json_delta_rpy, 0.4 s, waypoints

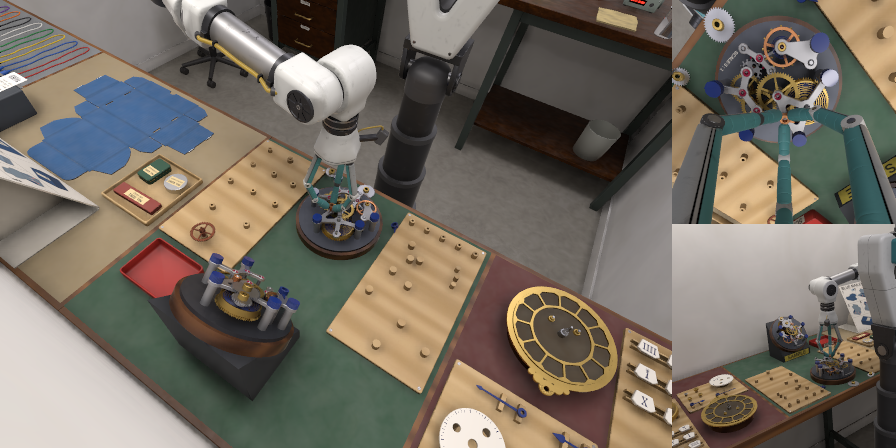R 361 -48 948, 0 1 -100, 97 22 0, 9, tips 0 -9 199, 9 6 200, -10 6 200. Camera 827 175 1547, -56 -25 -79, -50 86 8

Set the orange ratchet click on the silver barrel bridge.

{"arm": {"position": {"x": -0.8, "y": 0.6, "z": -4.7}, "rotation": {"roll": 0.3, "pitch": -1.5, "yaw": 1.0}, "grip": 0.00, "thumb": {"thumb_x": 0.0, "thumb_y": 6.1, "thumb_z": -1.8}, "index": {"index_x": -7.4, "index_y": -4.4, "index_z": -3.3}, "middle": {"middle_x": 7.6, "middle_y": -4.1, "middle_z": -2.7}}}
